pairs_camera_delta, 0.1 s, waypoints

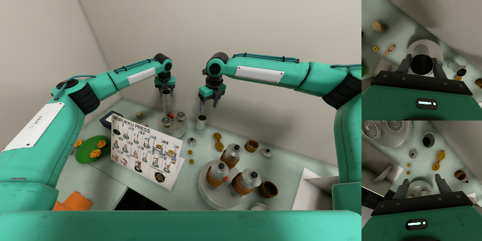R 138 -63 597, 0 68 73, 90 -32 30, 71. L -88 -162 755, -1 55 84, 100 2 0, 56. Base. Head 0 47. Camera 719, 0 -68 -73

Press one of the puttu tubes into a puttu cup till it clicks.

R: position x=+0 y=+0 z=+0 rotation rx=+0.0 ry=+0.0 rz=+0.5 grip=+1 | L: position x=+0 y=+1 z=+1 rotation rx=+0.5 ry=+0.5 rz=+0.2 grip=-10 | base forward=+0 left=+1 turn_left=+0.1 | head pan=-0.3 tilt=+0.1
